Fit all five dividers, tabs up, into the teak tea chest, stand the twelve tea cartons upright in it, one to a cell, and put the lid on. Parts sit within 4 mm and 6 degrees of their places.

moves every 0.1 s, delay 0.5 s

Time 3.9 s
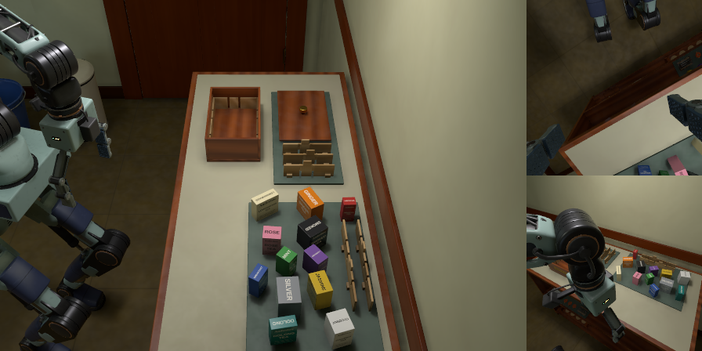C545 R409697443500600500527500596138e338620495

hold
R500498500
R500493500e500493500
R500486500e500485500
R500480500e500480500
R500475500e500479500
R500475500e500479500
R500477500e500479500
R500479500e500480500
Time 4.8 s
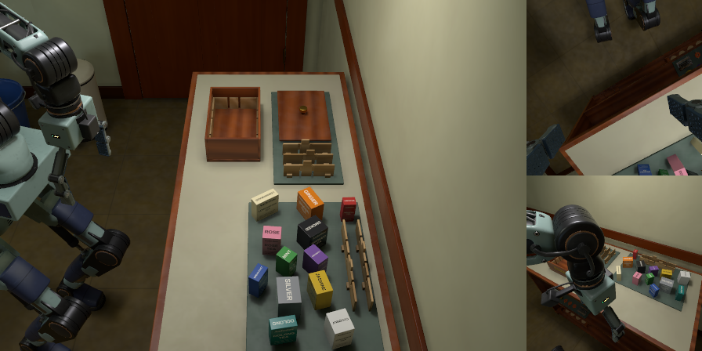C545 R409694443500600500527500596138e338619495

R500480500e500480500
R500481500e500480500
R500482500e500480500
R500481500e500480500
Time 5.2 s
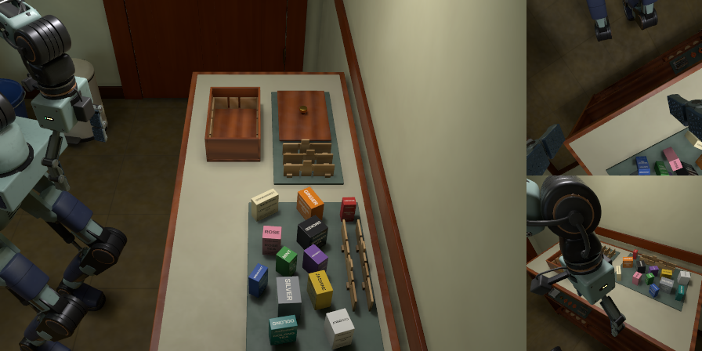C545 R409684443500600500527500596138e338610495

R500480500e500480500
R500480500e500480500
R500482500e500480500
R500487500e500480500
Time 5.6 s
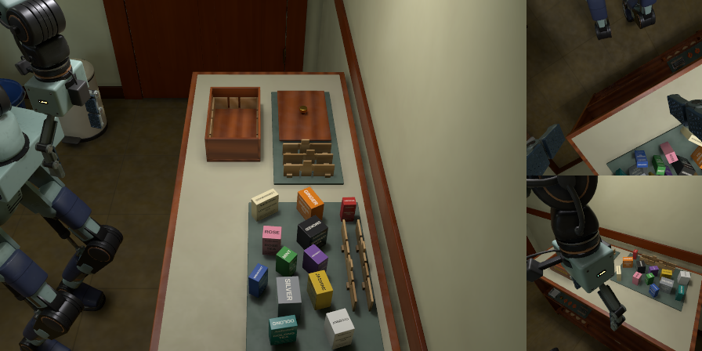C545 R409675443500600500527500596138e338601495

R500494500e500488500
hold
hold
hold
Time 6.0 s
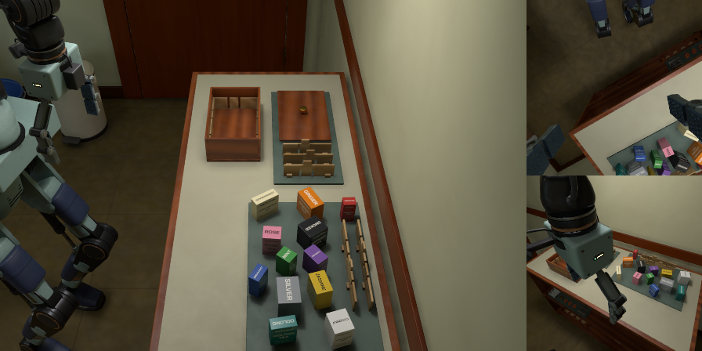C545 R409666443500600500527500596138e338592495

hold
hold
B505497505
B516492515
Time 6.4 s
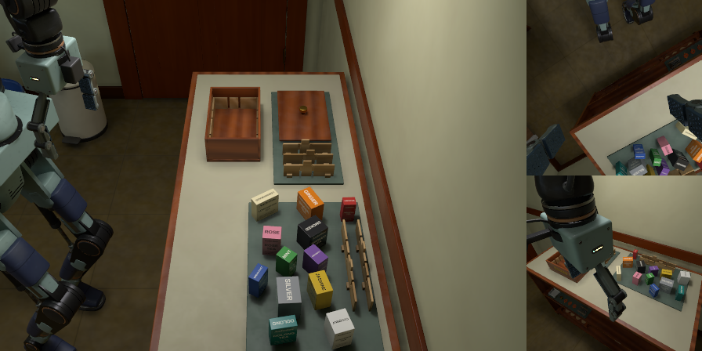C545 R409664443500600500527500596138e338587495

B529486528
B540481538
B548477545
B553475549
B553476550
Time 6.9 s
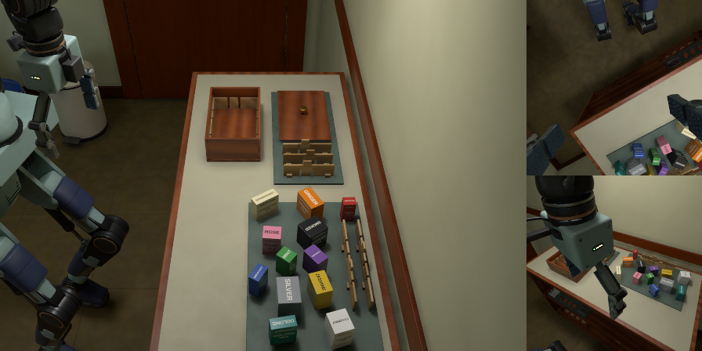C545 R410663443501600500526500596138e338587494

B550477547
B543480541
B533484532
B520490520
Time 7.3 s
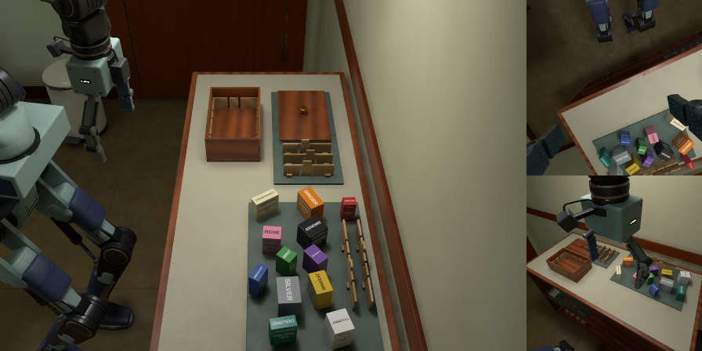C545 R433664440500600500514500599138e353587484

B508496508
hold
hold
hold
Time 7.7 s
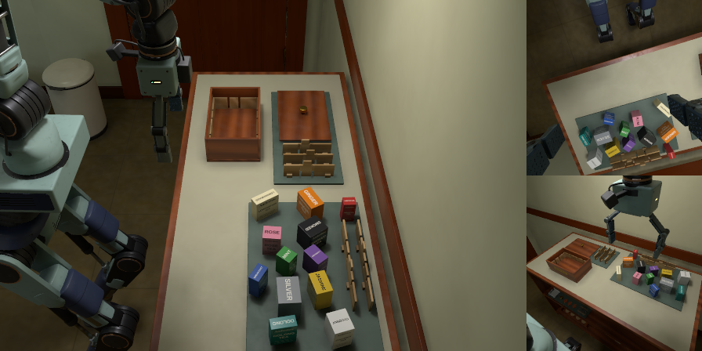C545 R458664441500600500501500600138e374587473

hold
hold
R508506499500500500460
R517513498500500500460
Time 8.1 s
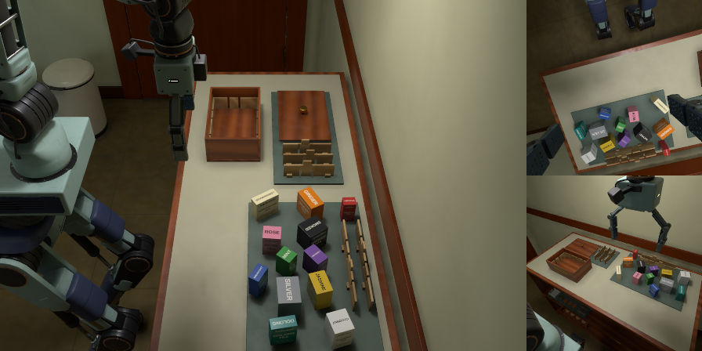C545 R462664442500600500498500600138e380587471

R527522496500500499460
R534527495500500497460
R538529495500500496460
R540530494500500495460
R541531494500500495460
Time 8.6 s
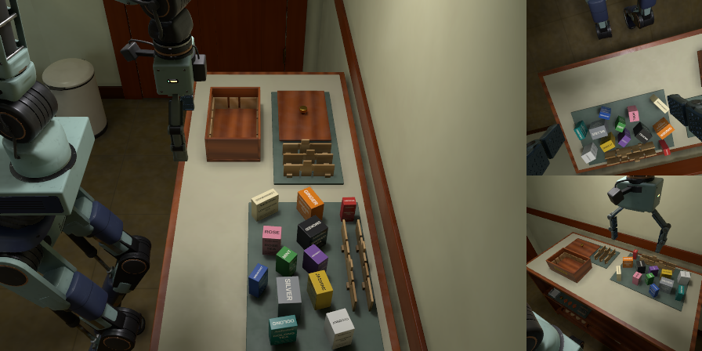C545 R463664442501600500498500600137e381587471

R541531494500500494462
R541532494499500494500
R540531494499501494500
R541531494500501494500
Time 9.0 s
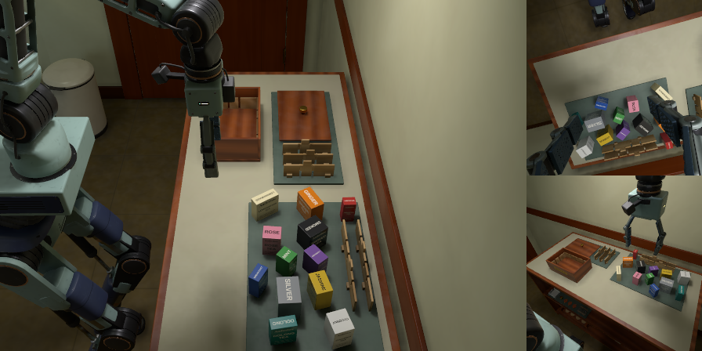C545 R477675440503600500498500600089e393590467

R540530494500500494500
R541531493500500494500
R542532494500500494500
R542532494500500494500
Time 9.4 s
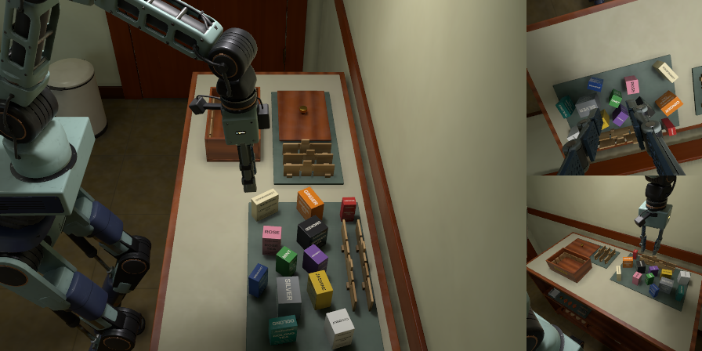C545 R495689438510600500498500600036e408595464

R541531494499500494500
R540531493499501494500
R539533494500501494500
R538535494500500494500
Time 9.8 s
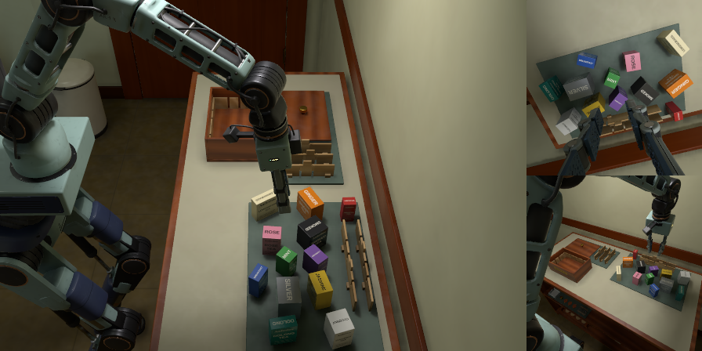C545 R513703435517599500499500600036e423604460

R536536494500500494500
R531536496
R525533497499500497500
R516528498
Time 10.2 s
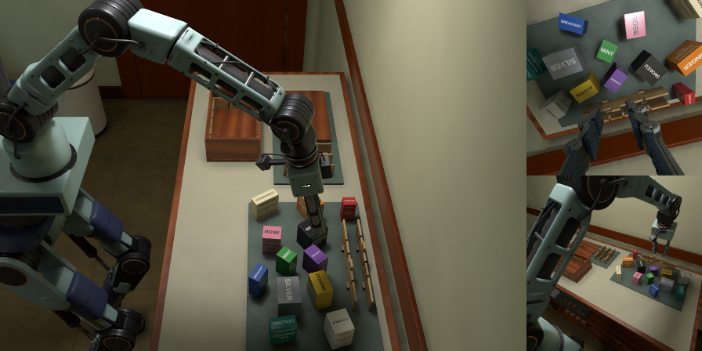C545 R531717433524597500499500600036e436617456

R508520499
R503510499
hold
hold
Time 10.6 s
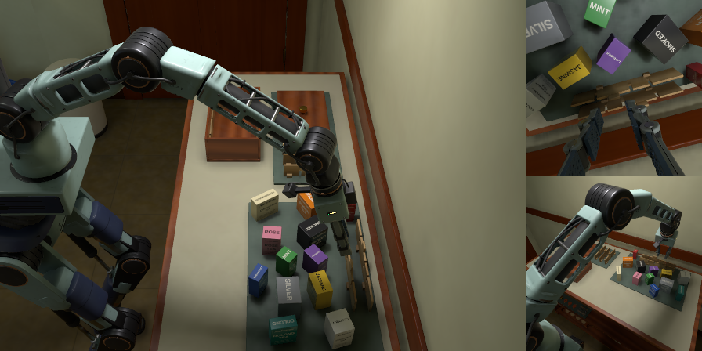C545 R546733431529596501500499600036e447633453

hold
R501506501
R501513502
R501518502
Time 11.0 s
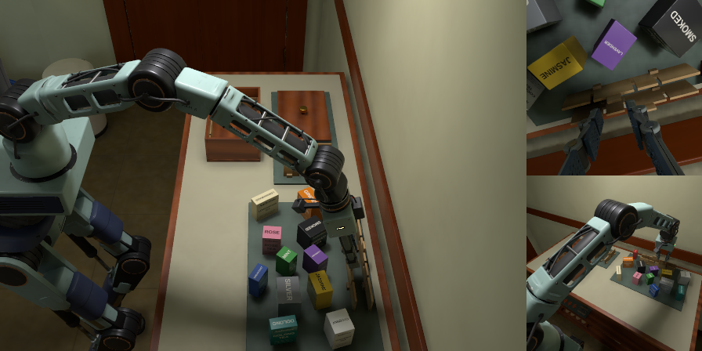C545 R551742431531595500500500600036e451642452

R500517501
R500513500
R500509500
hold
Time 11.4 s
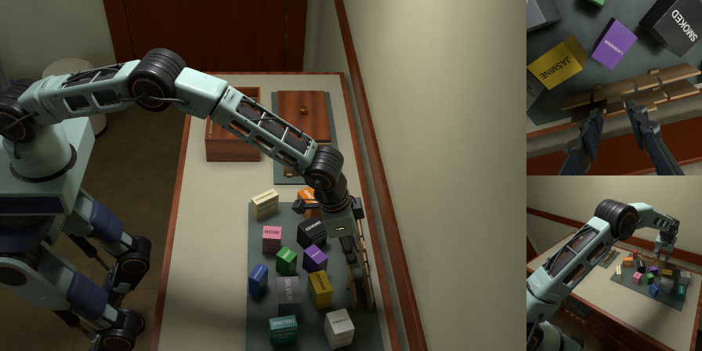C545 R551743431531595500500500600036e451642452

R500501500
R500500500500500500474
hold
hold
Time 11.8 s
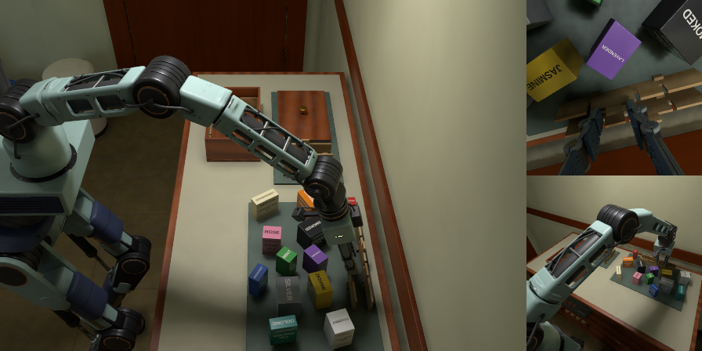C545 R551750431531595500500500600036e453646452

hold
hold
hold
hold
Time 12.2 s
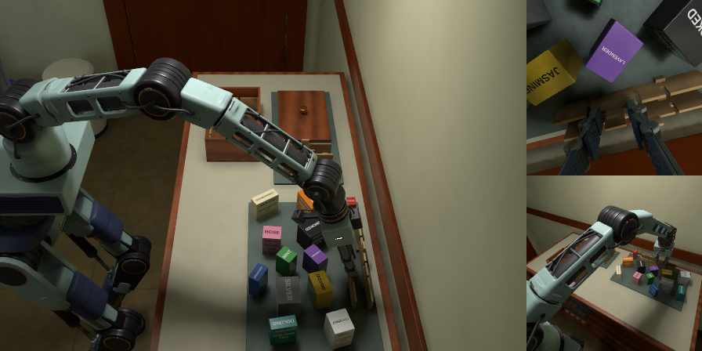C545 R551751431531595500500500600033e453646452

hold
R500491500
R500480500
R498468503
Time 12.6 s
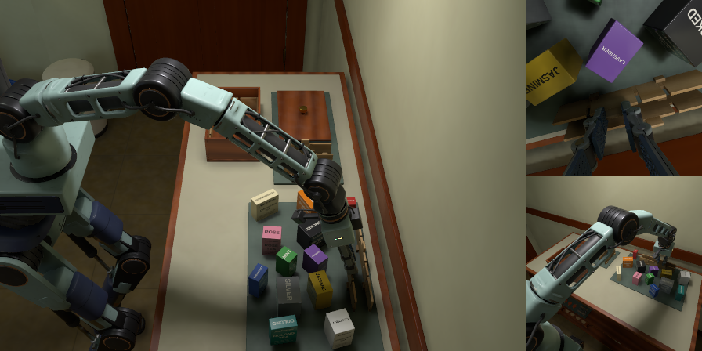C545 R551751431531595500500500600023e453646452

R496461508
R491458516
R486460525
R481468535
R479477540
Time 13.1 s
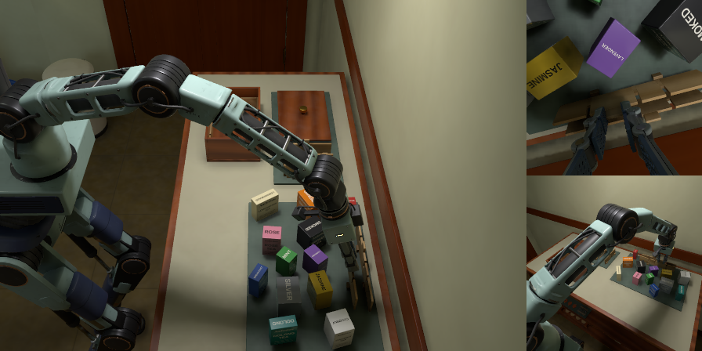C545 R551747431531595500500500600023e452644452

R477485543501500501500
R476491544
R475496546
R475499547
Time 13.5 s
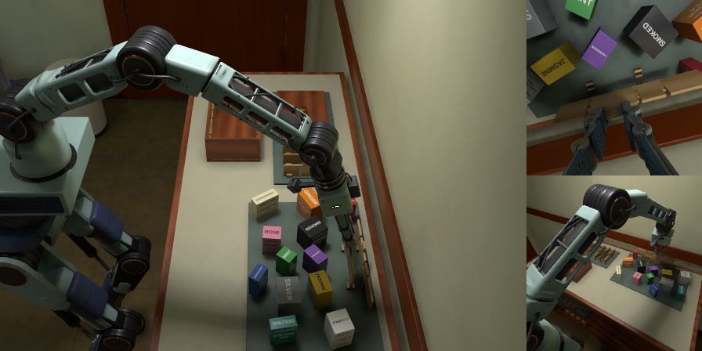C545 R548730438532595500500500600023e446630457

R475500545
R475500546501500501500
R475499546
R475500545
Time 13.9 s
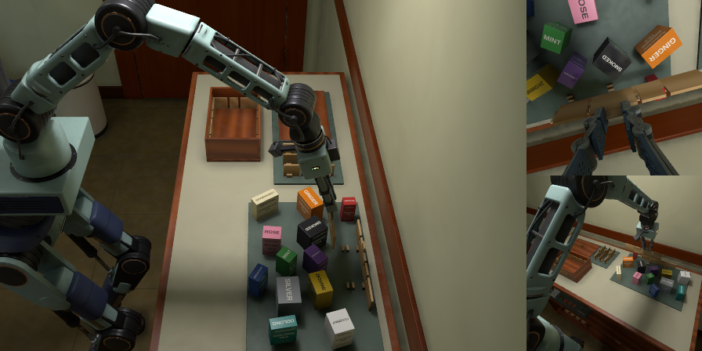C545 R537722456532595500500500600023e437616467

R475500545
R475500545
R475500545501500500500
R475500547
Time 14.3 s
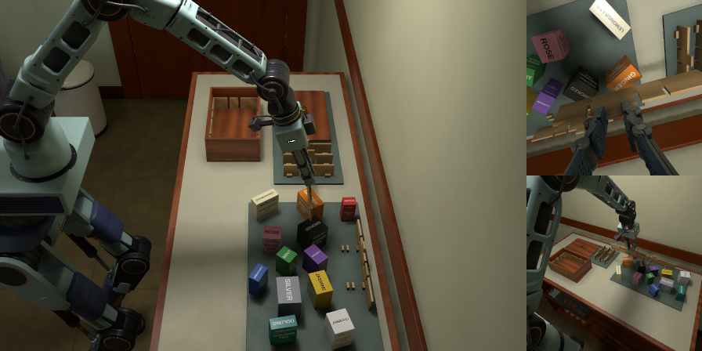C545 R526722477532595501500499600023e430608477

R475500546501499501500
R476500545
R475500545
R475500545
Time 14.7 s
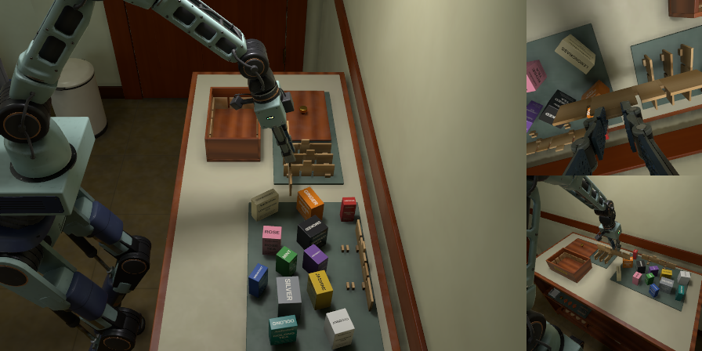C545 R515722496531595501500499600023e422604487

R475500546
R476501545
R475503546501500500500
R476504545
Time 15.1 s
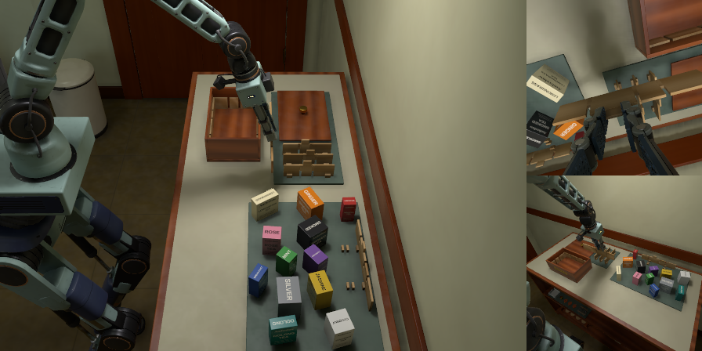C545 R503722517531595503499498600023e415601496

R478506541
R480509536
R486511525
R492511514
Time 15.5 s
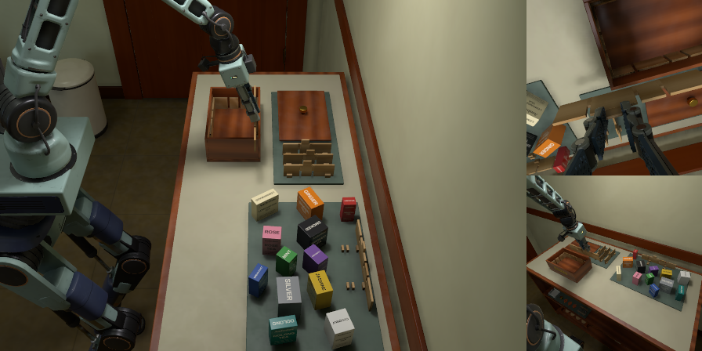C545 R492722537531595502499498600023e408601505

R497507506
hold
hold
hold
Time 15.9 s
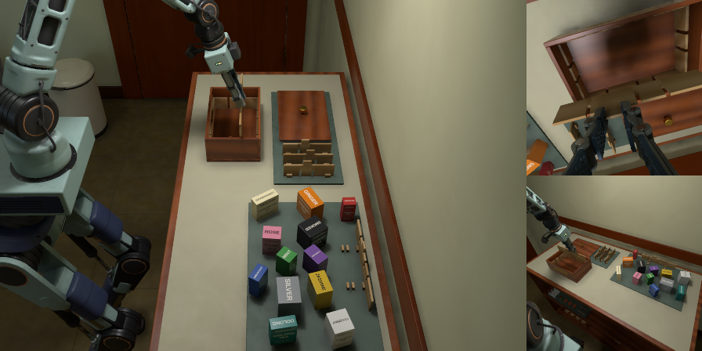C545 R482725555531595503499497600023e404603514

R500501500
R500502501
R501505501
R500506500
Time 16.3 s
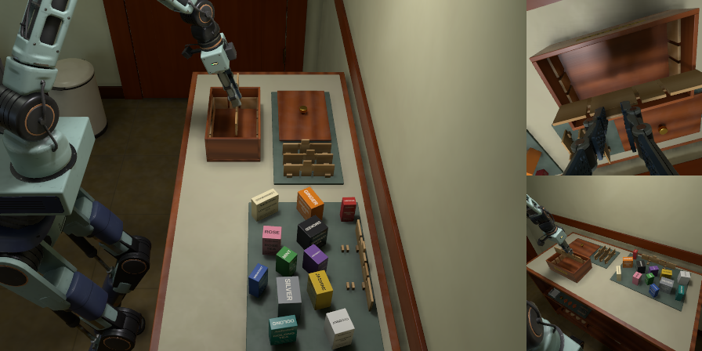C545 R480728559531595503499497600023e404605517

R500505499
R501502499499500500500
R501503499
R500506500
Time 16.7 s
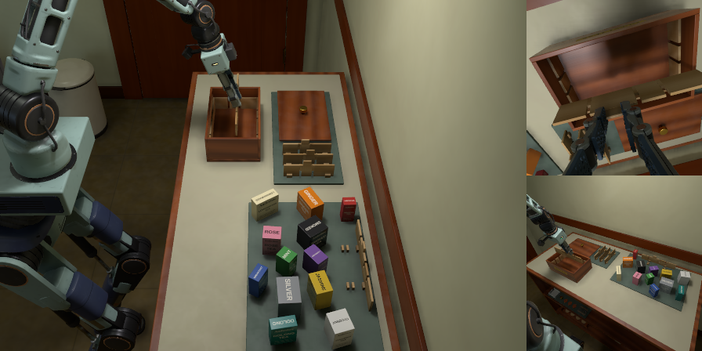C545 R480728559531595503499497600023e404605517

R500509500
R500511500
R499512500
R499511500500500499500
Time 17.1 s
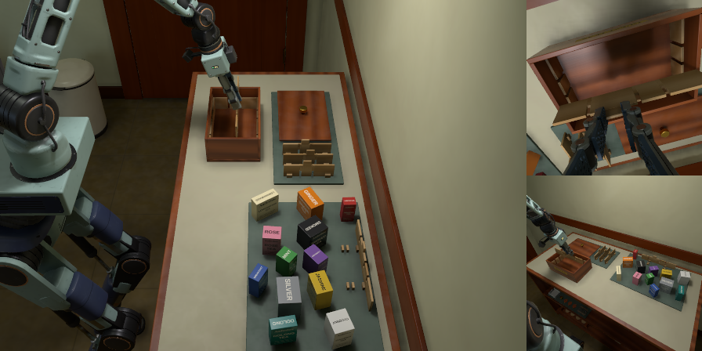C545 R480730559531595503499497600023e405606518

R500509500
R500506500
hold
hold
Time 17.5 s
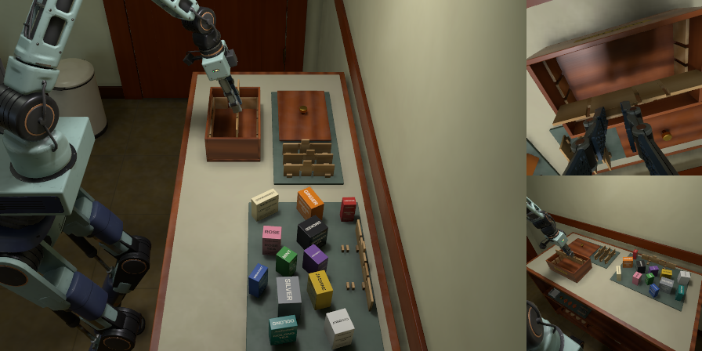C545 R480734559531595502499498600023e406608520

hold
hold
R499500500
hold
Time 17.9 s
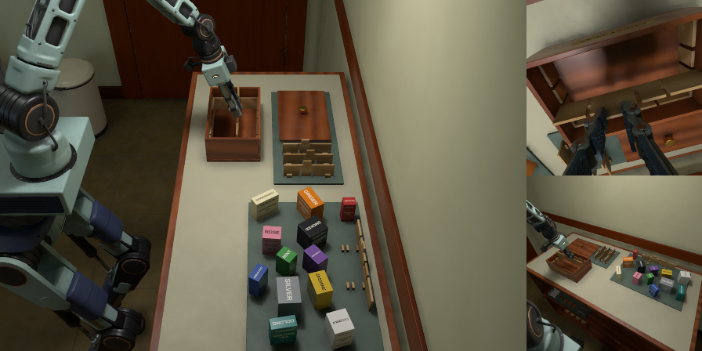C545 R480738559532595502499498600023e407609522

R499501500
hold
R500501500
R500502500
R500503500
hold
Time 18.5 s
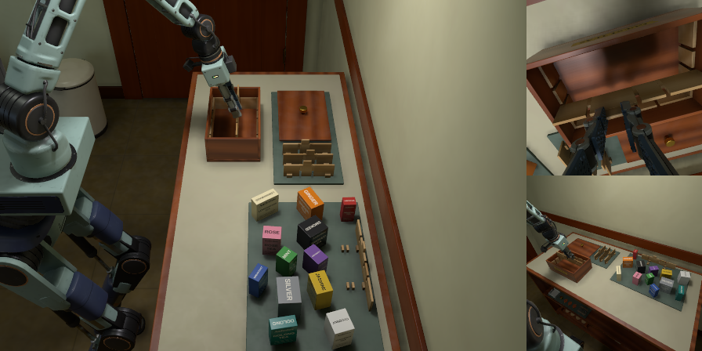C545 R480738559532595502499498600023e406609522

R500502500
R501500500
hold
R501500500500500501500
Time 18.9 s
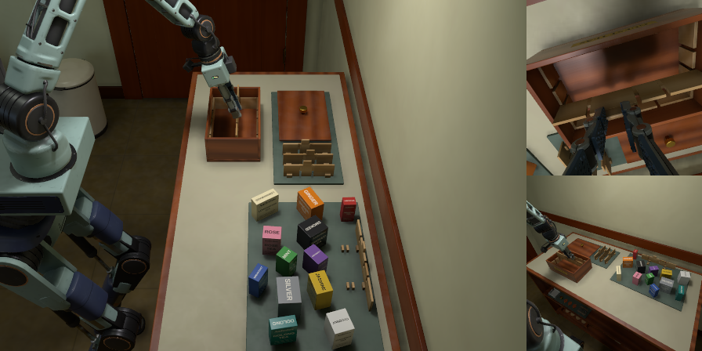C545 R480739559532595502499498600023e407610523

hold
hold
hold
hold
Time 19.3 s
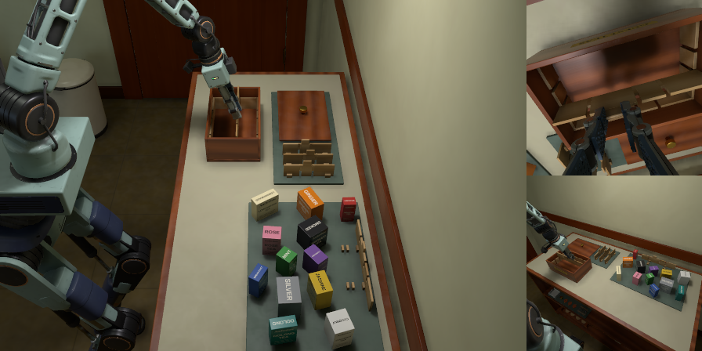C545 R480739559532595502499498600023e407610523

R501500500
R501503501
R500505500
R500504500
hold
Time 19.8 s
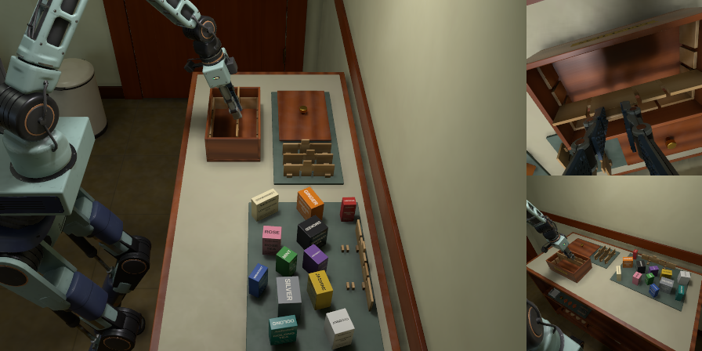C545 R480739559531595502499498600023e408610523

hold
R500503500
R500507500
R500510500
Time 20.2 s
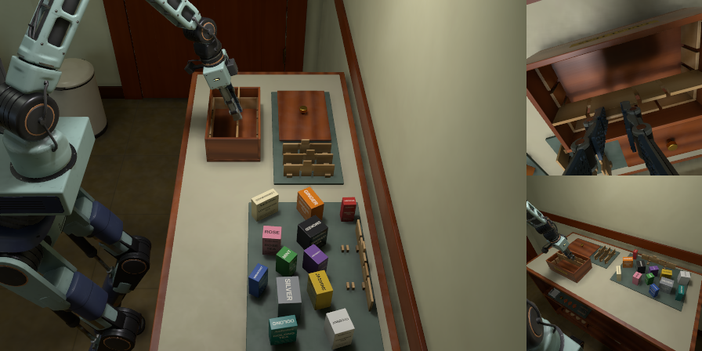C545 R480741559531595502499498600023e408611523

R500509501499500500500
R500509501
R500509500
R500509500
R499508500
